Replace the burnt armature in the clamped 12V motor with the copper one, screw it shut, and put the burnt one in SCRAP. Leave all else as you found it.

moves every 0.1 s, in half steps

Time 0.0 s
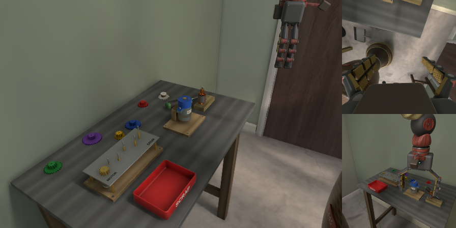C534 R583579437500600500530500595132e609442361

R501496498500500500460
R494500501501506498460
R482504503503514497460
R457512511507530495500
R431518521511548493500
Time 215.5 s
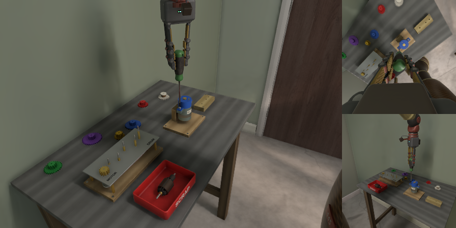C534 R500575434500600500592500539032e570462368

R499496494500380500500
R499496494500380500500
R501496493500380500500
R501496493500380500500
R501496493500380500500
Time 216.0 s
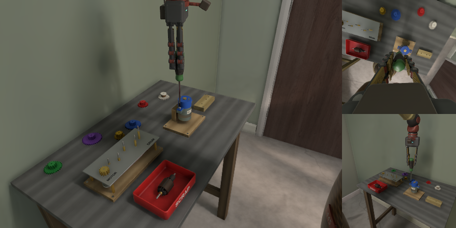C534 R499575433500600500513500599032e570461368

R502496494500380500500
R505496494500380500500
R505496494502380501500
R505496494502384501500
R504496495500402500500
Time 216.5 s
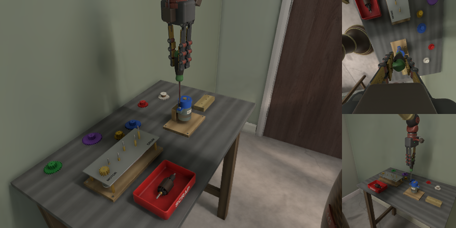C534 R500575432500600500421500562032e570461367

R503498497500428500500
R501504498500460500500
R503506497500488500500
R503504497500520500500
R500500497502548501500
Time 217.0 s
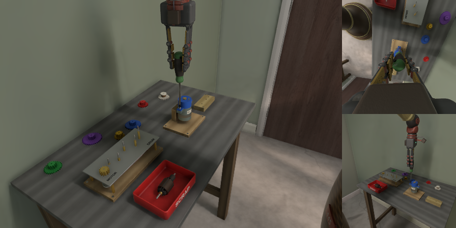C534 R500577432500600500407500537032e570461368

R498500499502582501500
R498500499500606500500
R499500502500618500500
R499500502500620500500
R500500500502622501500
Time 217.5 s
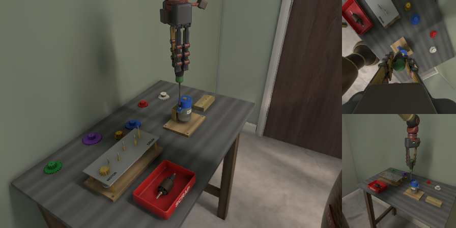C534 R499577432500600500458500591032e569462368

R502500501502622501500
R502500501502622501500
R503500503502622501500
R503500503502622501500
R504500501502622501500
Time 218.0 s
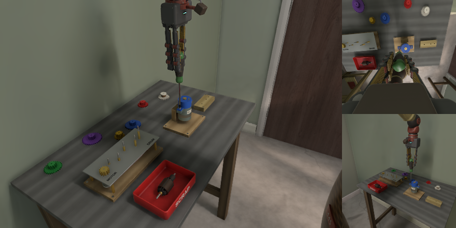C534 R499577433500600499565500576032e569463369

R506500499503622500500
R506500499503622500500
R506500499502622501500
R507500498502622501500
R507500498502622501500
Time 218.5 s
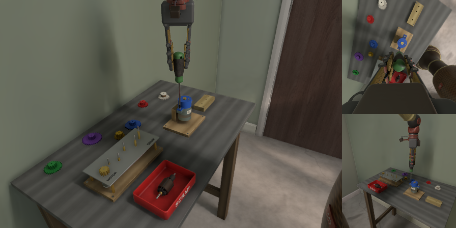C534 R500577434500600500598500481032e570462369

R507500498501622498500
R505500497500622500500
R507500495500622500500
R505500494501622498500
R505500494501622498500
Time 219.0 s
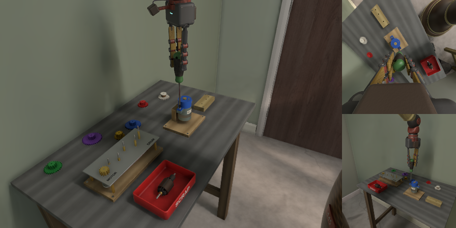C534 R501577433500600500533500406032e570462369

R504500493500622500500
R504500493500614500500
R502500494500574500500
R503500497500532500500
hold
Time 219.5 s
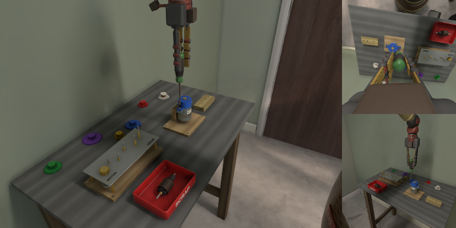C534 R501577433500600500460500408032e570461368

hold
hold
R503492497
R503486497500490500500
R503484497500452500500
R503488500500410500500
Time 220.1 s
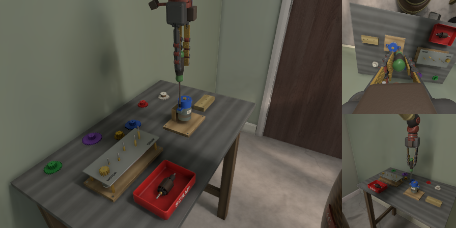C534 R501576433500600500464500407032e571461368

R502494501500386500500
R500496503500380500500
R499498502500380500500
R500496500500380500500
R498496499500380500500
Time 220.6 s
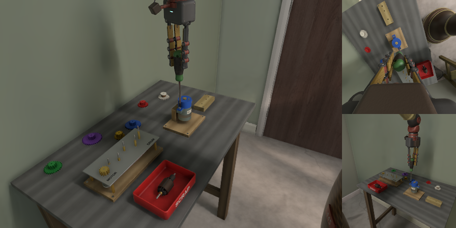C534 R501576434500600500566500425032e570461368

R498494499502380501500
R497496497500380500500
R497496497500380500500
R497496497500380500500
R498496496500380500500
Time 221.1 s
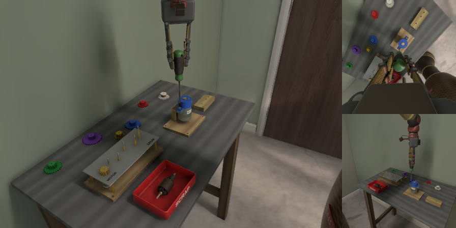C534 R500575434500600500600500509032e570462368

R499496494500380500500
R499496494500380500500
R501496493500380500500
R501496493500380500500
R501496493500380500500
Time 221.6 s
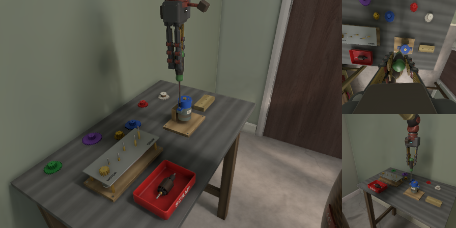C534 R499575433500600500533500594032e570462368

R501496493500380500500
R504496493500380500500
R504496493500380500500
R505496494500380500500
R504496495500384500500
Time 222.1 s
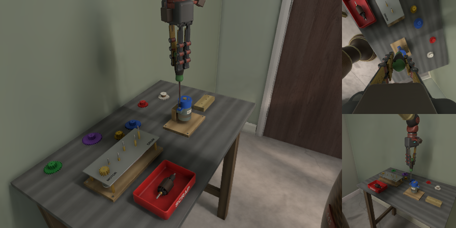C534 R500575432500600500443500582032e570461368

R504496495500402500500
R503498497500428500500
R503504497502460501500
R503508497502488501500
R503504497500520500500
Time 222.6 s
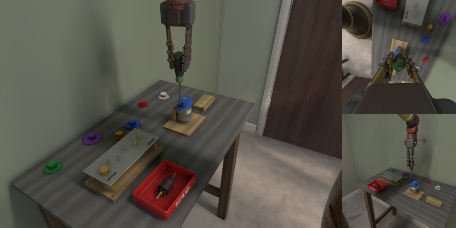C534 R500577432500600500405500532032e570461368

R500500497500548500500
R498500499500582500500
R498500499500606500500
R499500502502618501500
R499500502502620501500
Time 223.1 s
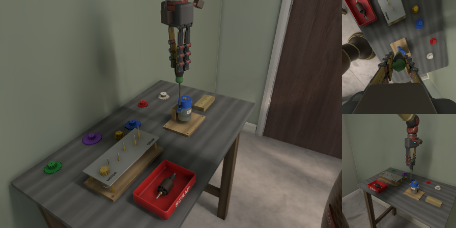C534 R499577432501600500449500586032e569462368

R500500503502622501500
R500500503502622501500
R502500501502622501500
R502500501502622501500
R504500501502622501500
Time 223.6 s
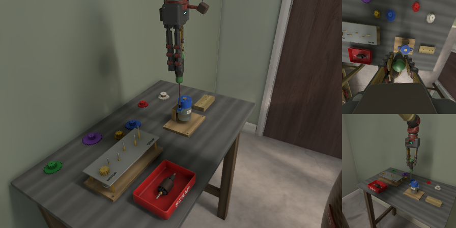C534 R499577433501600499548500588032e569463369

R504500501502622501500
R506500499502622501500
R506500499503622500500
R506500499503622500500
R507500498502622501500
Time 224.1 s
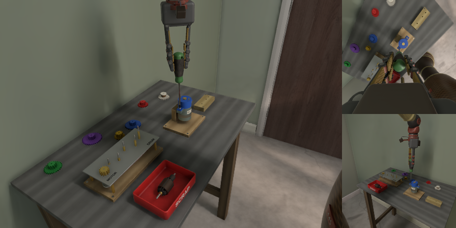C534 R500577434500600500600500502032e569463369

R508500499502622501500
R508500496502622501500
R505500497501622498500
R505500494501622498500
R505500494501622498500
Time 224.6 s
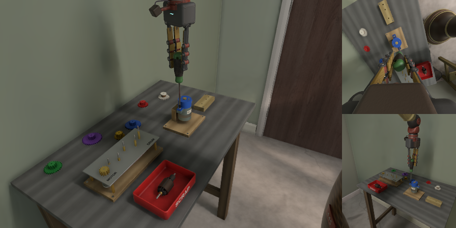C534 R501577434500600500552500415032e570462369

R505500494500622500500
R505500494500622500500
R504500493500614500500
R502500494500576500500
hold
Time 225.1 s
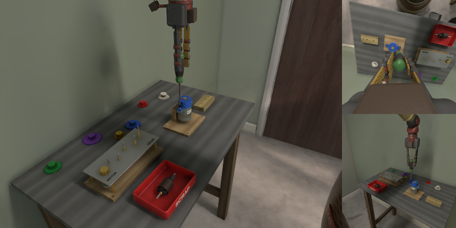C534 R501577433499600500462500407032e571461368

hold
hold
R503492497500500500500
R503486497500492500500
R501484498500452500500
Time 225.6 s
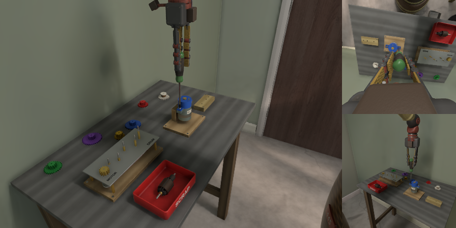C534 R501576433500600500464500407032e571461368

R503488500500410500500
R502494501500386500500
R502496501500380500500
R499496502500380500500
R500496500500380500500
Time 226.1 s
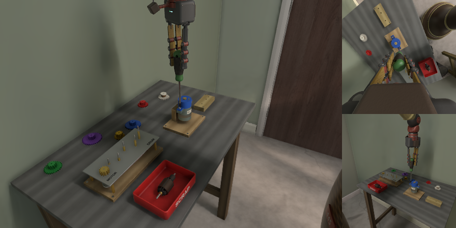C534 R501575434500600500558500419032e571461368

R500496500500380500500
R498496499500380500500
R498496499500380500500
R497496497500380500500
R498496496500380500500
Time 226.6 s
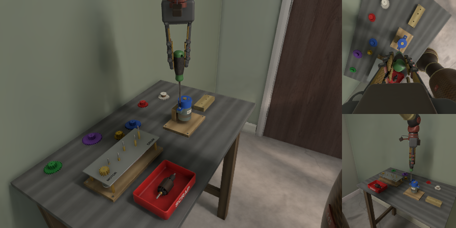C534 R500575434500600500600500509032e570462368

R498496496500380500500
R499496494500380500500
R499496494500380500500
R499496494500380500500
R499496494500380500500
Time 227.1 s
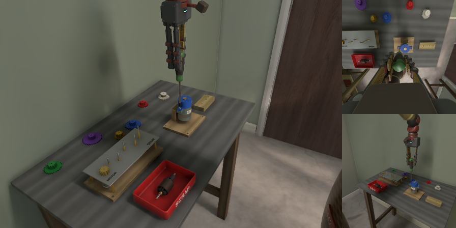C534 R499576433500600500542500591032e570462368

R501496493500380500500
R501496493500380500500
R502496494500380500500
R502496494500380500500
R505496494500380500500
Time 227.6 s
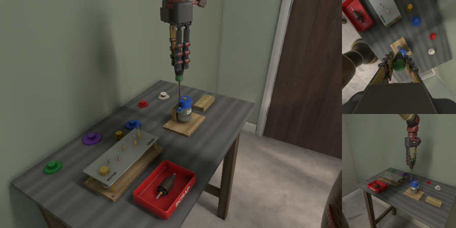C534 R499576433500600500452500588032e570461368

R505496494500384500500
R504496495500402500500
R504498495500428500500
R503504497500460500500
R503508497500488500500
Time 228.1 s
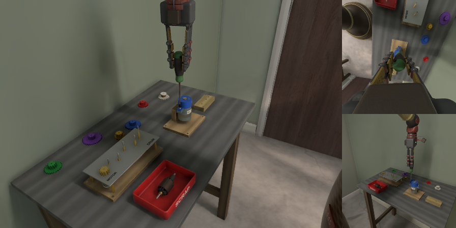C534 R500576432500600500406500533032e570461368

R501504498500520500500
R500500497502548501500
R498500499502580501500
R498500499502604501500
R499500502500618500500
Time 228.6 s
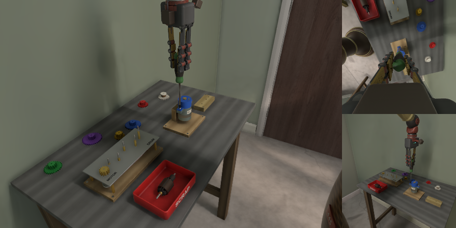C534 R500577432500600500439500579032e569462368

R499500502502620501500
R500500503502620501500
R502500501502620501500
R502500501502620501500
R502500501502620501500
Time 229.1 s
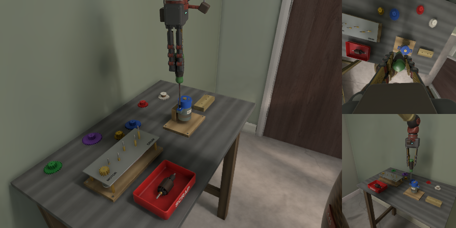C534 R499577433500600499537500593032e569463369

R504500501502620501500
R504500501502620501500
R506500499502620501500
R506500499503620500500
R506500499503620500500
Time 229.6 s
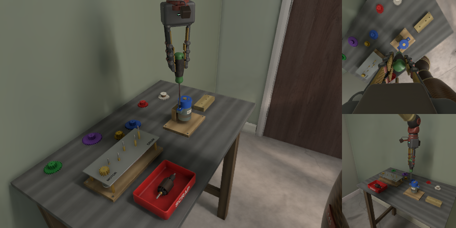C534 R500577434500600500596500527032e569462369

R506500499502620501500
R507500498502620501500
R507500498502612501500
R505500497501576498500
Re496514499
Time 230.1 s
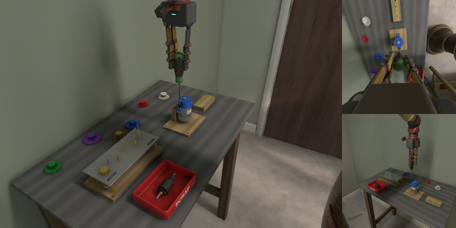C534 R501577434500600500579500439032e570462369

R503500497501510498500
hold
hold
R505500497500544500500
R505500497500578500500
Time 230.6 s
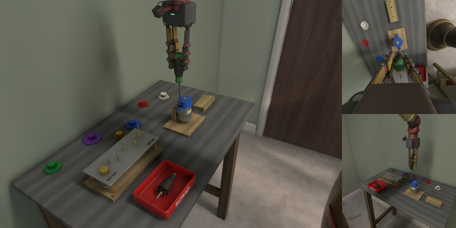C534 R501577434500600500568500426032e570462369

R505500497500566500500
R504500495501532498500
hold
hold
R504500498500504500500
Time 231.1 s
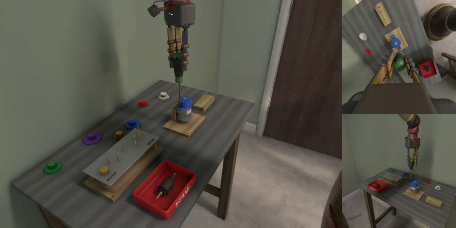C534 R501577433500600500552500415032e570462368

hold
hold
R504500495500546500500
R504500495500582500500
R504500495500572500500
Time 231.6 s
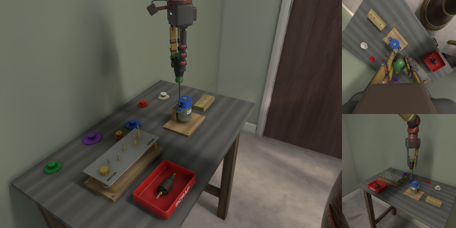C534 R501577433499600500522500403032e571462368

hold
hold
hold
R503496497500500500500
R503492497500496500500
R503480497
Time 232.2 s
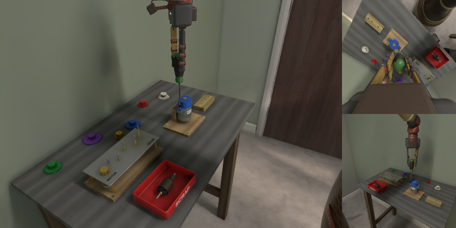C534 R501577433500600500519500402032e571462368

R504466498
R506450505501492498500
R509444515501478498500
R511448530500454497500
R517460542501432496500
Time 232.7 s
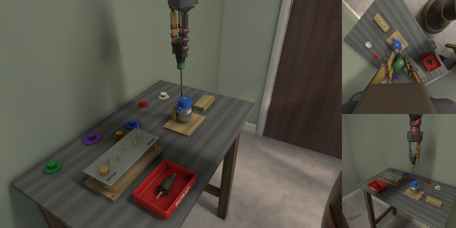C534 R503566437501600500540500408032e573459368

R521474551499416494500
R521478553499408494500
R522484555499402494500
R521486553499400494500
R522488555497400495500
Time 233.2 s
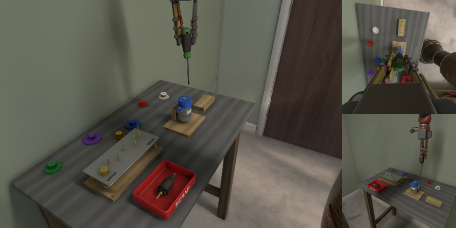C534 R507562450505600502591496458032e572463375

R521490556495402493500
R521492556495402493500
R521494556495402493500
R521492553495400493500
R522494555495400493500
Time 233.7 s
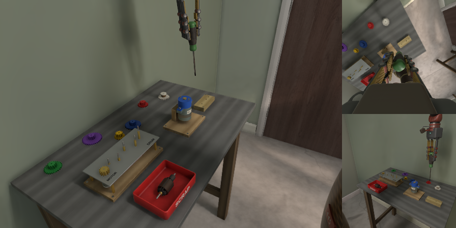C534 R513561467509600502587491549032e571469383

R522496555494402492500
R520498555492402491500
R521500553492402491500
R521502553491402492500
R521500553491402492500
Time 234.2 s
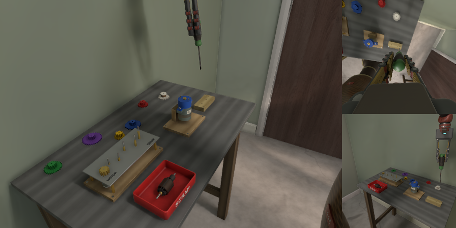C534 R518562481513599504519493598032e570478392

R522504552489404491500
R520520545489414491500
R516542537491428492500
R509570523494448495500
R507594511497464497500
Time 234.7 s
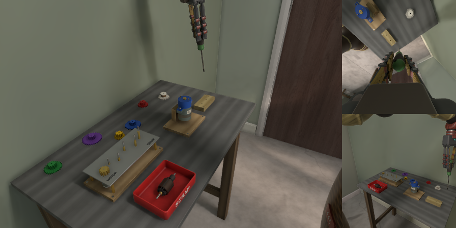C534 R521570491516599505461502592032e569489400

R506610499498478499500
R503608497500486500500
R501594496500492500500
R501572496500496500500
R503542497
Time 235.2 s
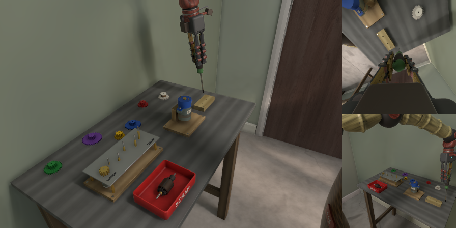C534 R521596492517598506450504586032e567499403

R501520496
R495510493
R485514487
R467518478
R450524467
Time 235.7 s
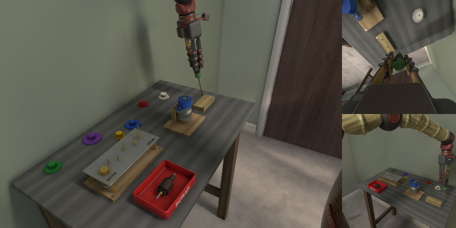C534 R518600490517598506450504586032e564502403

R442532460
R445540460500498503500
R451546462
R457552464
R458552466
